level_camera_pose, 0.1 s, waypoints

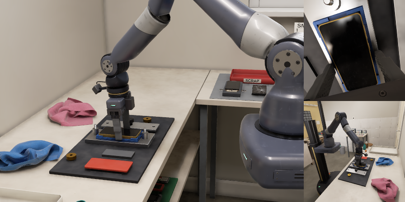R -106 513 1243, 6 100 -2, 25 0 97, 72. Base. Camera 557, -1 32 95, 100 2 0
R473628561506600498525500597072 B500500500

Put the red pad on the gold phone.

R473625560505600497525501597072
